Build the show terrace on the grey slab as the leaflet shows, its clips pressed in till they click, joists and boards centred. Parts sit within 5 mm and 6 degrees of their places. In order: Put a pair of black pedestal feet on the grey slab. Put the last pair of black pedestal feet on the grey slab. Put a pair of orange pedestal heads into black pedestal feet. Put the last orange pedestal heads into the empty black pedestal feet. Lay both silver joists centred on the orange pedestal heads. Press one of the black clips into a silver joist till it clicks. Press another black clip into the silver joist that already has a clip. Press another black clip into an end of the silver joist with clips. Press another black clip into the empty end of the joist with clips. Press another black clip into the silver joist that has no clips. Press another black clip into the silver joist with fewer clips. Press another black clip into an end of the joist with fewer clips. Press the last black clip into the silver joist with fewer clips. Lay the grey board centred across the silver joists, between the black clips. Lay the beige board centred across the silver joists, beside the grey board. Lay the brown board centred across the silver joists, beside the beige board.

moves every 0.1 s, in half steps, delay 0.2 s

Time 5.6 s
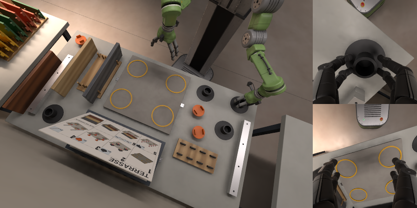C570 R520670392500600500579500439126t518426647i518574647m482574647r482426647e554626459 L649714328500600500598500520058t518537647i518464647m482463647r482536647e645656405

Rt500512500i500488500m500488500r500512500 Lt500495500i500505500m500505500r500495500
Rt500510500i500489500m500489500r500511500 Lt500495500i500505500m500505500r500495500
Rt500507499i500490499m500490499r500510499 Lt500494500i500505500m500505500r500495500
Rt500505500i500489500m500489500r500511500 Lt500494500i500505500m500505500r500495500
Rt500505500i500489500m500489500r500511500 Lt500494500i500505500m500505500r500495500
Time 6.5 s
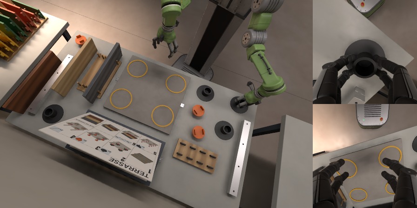C570 R520670392500600500579500439084t518446647i518546647m482546647r482454647e554626459 L649714328500600500598500520039t518526647i518472647m482472647r482528647e645656405

Rt500509500i500495500m500495500r500505500 Lt500484494m500523492
Rt500509500 Li500523492r500477492
Rt500499500i500494500m500494500r500506500
Rt500505499i500488498m500488498r500512498
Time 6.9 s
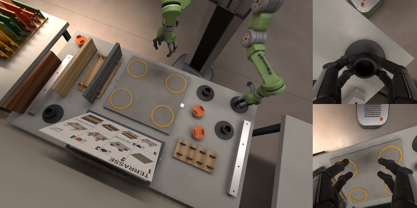C570 R520670392500600500579500439067t518456647i518539647m482539647r482461647e554626459 L649714328500600500598500520034t519524646i518474646m482474646r482526646e645656405

Rt500501500i500499500m500499500r500501500
R503500501t500504500i500504500m500504500r500496500 L499496503
R522508491 L499484503
R546516476 L501470502
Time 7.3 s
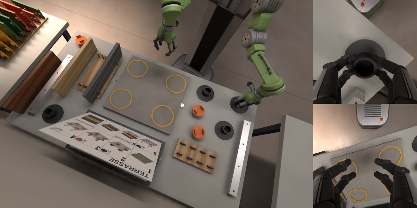C570 R520670392500600500579500439053t518462646i518531646m482531646r482469646e554626459 L649714328500600500598500520034t519524646i518474646m482474646r482526646e645656405

R566524463 L501468502
R578528455 L501474502
R586532453 L501484502
R585532451
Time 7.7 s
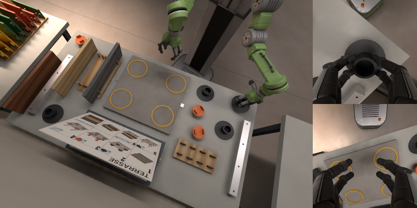C570 R529674387500600500579500439058t518463647i518537646m482537646r482463646e556628457 L649709329500600500598500520034t519524646i518474646m482474646r482526646e645656405

R583532452 L499498503
R584530454
R586530453
R585532451
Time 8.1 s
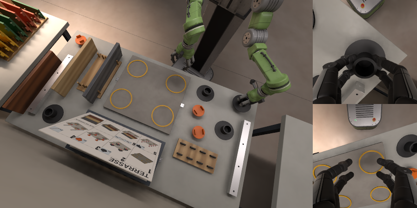C570 R550682374500600501579501438058t518463647i518537646m482537646r482463646e562633448 L649708328500600500598500520034t519524646i518474646m482474646r482526646e645655405

R583532452
R583530452
R583530452e532488454
R583530452
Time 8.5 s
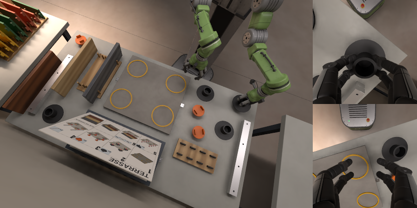C570 R566688365499600501579501438058t518463647i518537646m482537646r482463646e567634441 L649708328500600500598500520034t519524646i518474646m482474646r482526646e645655405

R583530455
R576528456
R560520467
R541514479
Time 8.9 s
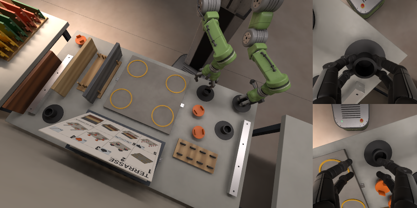C570 R587696353499600501579501439058t518463647i518537646m482537646r482463646e576630427 L649708328500600500598500520034t519524646i518474646m482474646r482526646e645655405

R520508490
R505500497
hold
R499498503
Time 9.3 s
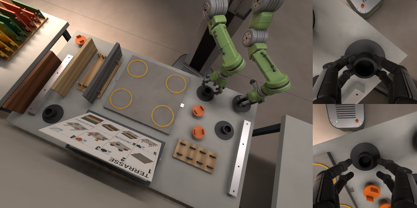C570 R594699348500600501579501439058t518463647i518537646m482537646r482463646e579628423 L649708328500600500598500520034t519524646i518474646m482474646r482526646e645655405

hold
hold
hold
hold
R499496506
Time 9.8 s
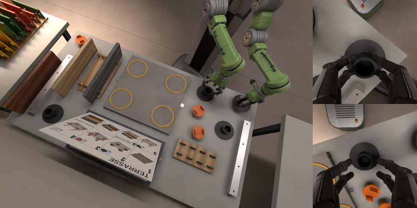C570 R594699348500600500579500439058t518463647i518537646m482537646r482463646e579628423 L649708328500600500598500520034t519524646i518474646m482474646r482526646e645655405

hold
R499498506
hold
hold
R499518503
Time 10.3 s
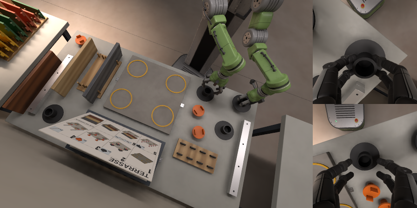C570 R594699348500600500579500439058t518463647i518537646m482537646r482463646e579629424 L649708329500600500598500520034t519524646i518474646m482474646r482526646e645655405

R498538504
R498550504
R499552503
R499546506
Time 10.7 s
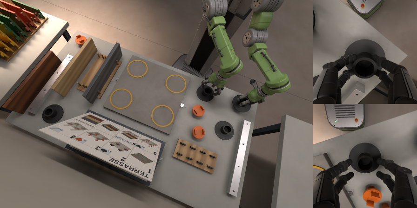C570 R594706348500600500579500439058t518463647i518537646m482537646r482463646e579630423 L649708328500600500598500520034t519524646i518474646m482474646r482526646e645655405

R499532503
R499516503
Lt499486496i501523492m501523492r501477493
hold
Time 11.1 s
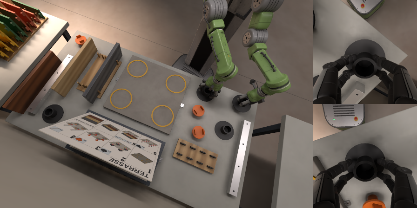C570 R594714348500600501579500439058t518463647i518537646m482537646r482463646e579631422 L649708328500600500598500520034t519524646i518474646m482474646r482526646e645655405

hold
Rt500505500i500495500m500495500r500505500
hold
Rt500505500i500495500m500495500r500505500
Rt500505500i500495500m500495500r500505500
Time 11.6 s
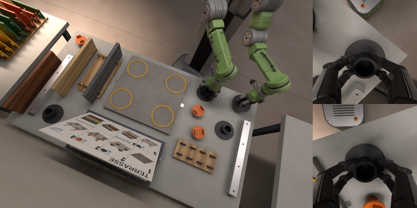C570 R594714348500600500579500439053t518466647i518535646m482535646r482465646e579631422 L649708329500600500598500520035t518525646i518474646m482474646r482526646e645655405

Rt500505500i500495500m500495500r500505500
Rt500505500i500495500m500495500r500505500
Rt500505500i500495500m500495500r500505500
Rt500500499i500495500m500501500r500501500
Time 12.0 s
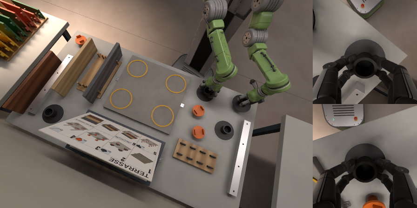C570 R594714348500600500579500439042t518472647i518529646m482529647r482471646e579631422 L649708328500600500598500520035t518525646i518474646m482474646r482526646e645655405

Rt500503499i500495499m500495499r500505499
Rt500510497i500487496m500485496r500514496
Rt500516495i500480493m500478493r500521493
Rt500515496
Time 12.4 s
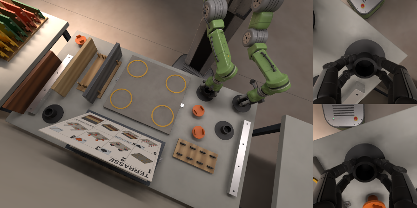C570 R594714348500600500579500439038t518473646i518526647m482528647r482472647e579631422 L649708328500600500598500520035t518525646i518474646m482474646r482526646e645655405

R499480503r500520494 L485496507
R499452503i500481494m500479494 L460494516e492506510
R481432512i500480493m500478493r500521493 L434492523499502498500e487508517
R448428523500502500500t499515495i500479493m500477492r500522493 L415490530
R422444533m500476492 L404490535500502500500
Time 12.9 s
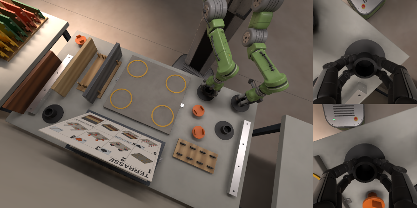C570 R594708348500600500579500439034t519475646i518525646m482527646r482474646e578631425 L644707330500600500598500520035t518525646i518474646m482474646r482526646e644656408

R403470538 L401492534
R395490540 L401492534499502503500
R394498541 L403492533499504503500
R395502540 L403492533
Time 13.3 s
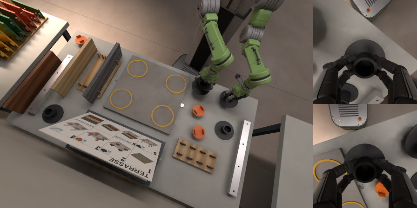C570 R579698354500600499578499438031t519477646i518524646m482527646r482474646e572634431 L626706336501600500598499519035t518525646i518474646m482474646r482526646e642656411

R395502540t499510496i500483494m500477492r500525491 L403492533501502502500
R394502541 L403492533501502502500
R394502541 L401492534501502502500
R396502542 L400490533501502502500
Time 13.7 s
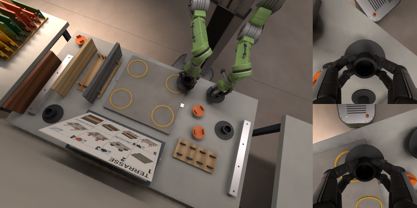C570 R553698363501600500578499438027t519479645i518522645m482527646r482471647e561638441 L601705344501600499599499517035t518525646i518474646m482474646r482526646e637654411

R396502542e466496521 L400490533e478494488
R395500540e465492515 L403490533499504503500e458496482
R395500540e464494514 L403492533
R397500539e463496509 L403492533500502500500
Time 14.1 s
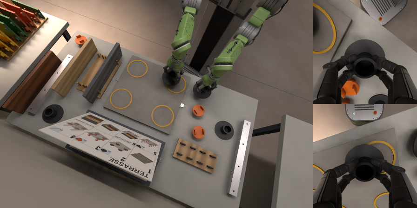C570 R533699371501600500578499438027t519479645i518522645m482527646r482471647e555638445 L582703350501600500599500516035t518525646i518474646m482474646r482526646e631652408

R397500539e461494506 L404490532500502500500
R395502540e457490503 L404490532501502502500
R397500539 L409492532501502502500
R399500538499500503500 L426496525
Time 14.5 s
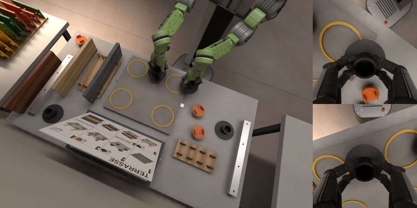C570 R510700379501600500578499438027t519479645i518522645m482527646r482471647e546637447 L561702357501600499599499513035t518525646i518474646m482474646r482526646e620650405

R403500538t499509497i501484494m501477492r501526490 L456506516499502503500
R420504531 L482510509
R452510521 L498506504
R479512511 L500500500
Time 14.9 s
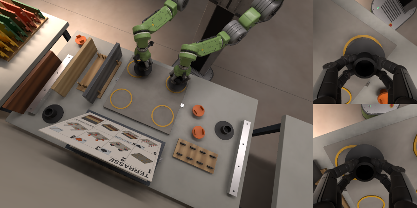C570 R484701388500600499578499438027t519479645i518522645m482527646r482471647e534634447 L544703362501600500599499512035t518525646i518474646m482474646r482526646e610646403

R493506504
Ri501484495m501476492r501526491
hold
hold
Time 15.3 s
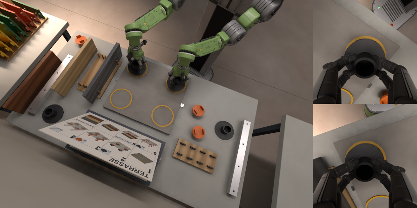C570 R479703390500600500578500438027t519479645i518522645m482527646r482471646e532634447 L543703362500600500599500512035t518525646i518474646m482474646r482526646e609646403

Rt499508498i501484495m501476492r501526491
Ri501484495m501476492r501526491
R504498500i501484494m501476492r501526490 L506498501
Ri501484494m501476492r501526490
R506496501i501484495m501476492r501526491
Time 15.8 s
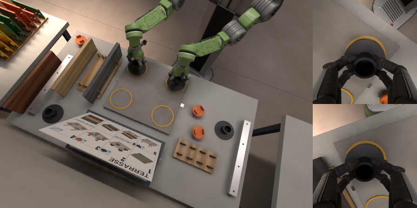C570 R479703390500600500578500438027t519479645i518522645m482527646r482471646e532634447 L543703362500600500599500512035t518525646i518474646m482474646r482526646e610646403

Ri502484495m502476492r502526491
Ri502484495m502476492r502526491
Rt498509497i502484495m502476492r502526491
Ri502484494m502476492r502526490
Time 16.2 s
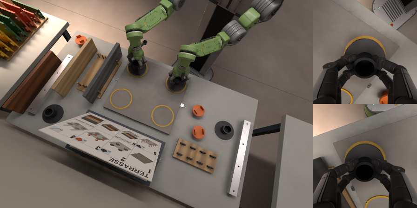C570 R480703390500600500578500438027t519479645i518521645m482527646r482471646e533635447 L544703362500600500599500512035t518525646i518474646m482474646r482526646e610647403

Ri502484494m502476492r502526490
Ri502484494m502476492r502526490
Ri502484495m502476492r502526491
R503498501i502484495m502476492r502526491 L503498501i501523492m501523492r501477492
R502508499i502484495m502476492r502526491 L503510501
R501520497i502484494m502476492r502527490 L503524501
R501524497i502484494m502476492r502527490 L503526501
R502520499t499508497i502484494m502476492r502527490 L503522501
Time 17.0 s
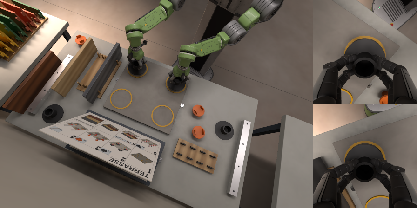C570 R480705390500600500578500438027t519479645i518521646m482527646r482471646e532635447 L544705362500600499599500512035t518525646i518474646m482474646r482526646e610647403

R500510500500500500500i502484494m502476492r502526491 L503512501
R500508500i502484494m502476492r502526491
Ri502484494m502477492r502526491
Ri502485494m502477492r502526491
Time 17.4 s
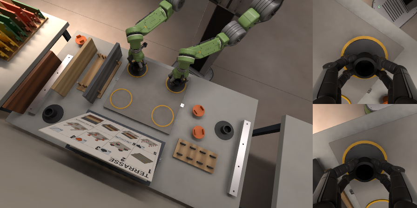C570 R480707390500600500578500438027t519479645i518521646m482527646r482471646e532635446 L544709363500600499599500512035t518525646i518474646m482474646r482526646e610648403

Ri502485495m502477493r502527491 L500500500
Ri502485495m502477493r502526491
Ri502485495m502477493r502526491 L500502500
Ri502485495m502477493r502526491 L497502499
Ri502485495m502477493r502526491
Ri502485495m502477493r502527491 L500502500
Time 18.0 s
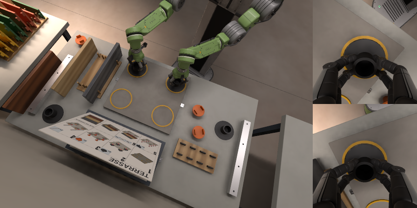C570 R480707390500600500578500438027t519479645i518521645m482527645r482471646e532635446 L544709362500600500599500512035t518525646i518474646m482474646r482526646e610648403

Ri503485495m502477493r502527491
Ri503485495m503477493r502527491
Ri503485495m503477493r503527491 Lt500492498i501513497m501513497r501487497
R500506500i503485495m503477493r503527491 Lt500499500i500501500m500501500r500499500
Ri503485495m503477493r503527491 L500500500t500501500i500499500m500499500r500501500
Ri503485495m503477493r503527491 Lt500501500i500499500m500499500r500501500
Ri503485495m503477493r503527491 Lt500502500i500499500m500498500r500501500
R500504500i503485495m503477493r503527491 Lt500502500i500498500m500498500r500502500
R500500500i503485495m503477493r503527491 L500488500t500509500i500492500m500492500r500508500
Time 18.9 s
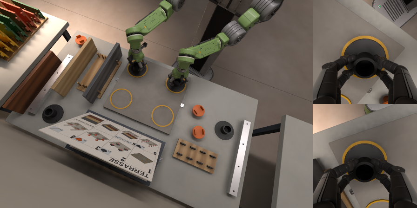C570 R480707390500600500578500438027t519479645i518521645m482527645r482471646e532635446 L544709362500600500599500512039t519527647i518472646m482472646r482529647e609648403

R500490500i503485495m503477493r503527491 L500464500t500509500i500490500m500491500r500509500
R497482499i503485495m503477493r503527491 L503436498i500494500m500494500r500506500
R498480501t498508498i503485495m503476492r503527491 L515416493502502499500
R501484502i503485495m503476492r503527491 L528408485502506499500m500499500
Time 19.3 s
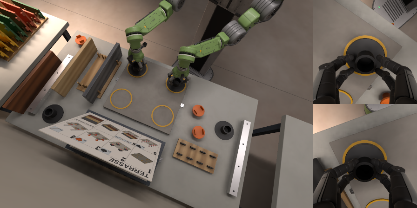C570 R480706389500600500578500438027t519479645i518521645m482527646r482471646e532635446 L544704362500600499599500512055t519536647i518464646m482465647r482536647e610647403

R504488502i503485495m503476492r503527491 L548416472500510500500
R504492502502500499500i503485495m503476492r503527491 L566432458500514500500
Ri503485495m503476492r503527491 L577452449502516499500
Ri503485495m503476492r503527491 L582470443502518499500
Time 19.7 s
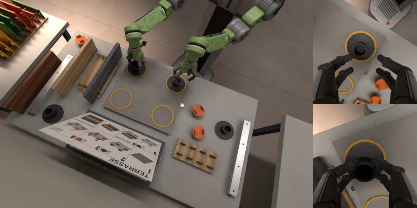C570 R479704390501600500578500438027t519479646i518521645m482527646r482471646e531634446 L553684356499600499600501505057t519537647i518463646m482463646r482537647e613641401

Ri503485495m503476492r503527491e498500497 L587482443502520499500e534486486
Ri503485495m503476492r503527491 L588490442501520497500
Ri503485495m503476492r503527491 L588494444499518498500
Ri503485495m503476492r503527491 L588498444499518498500
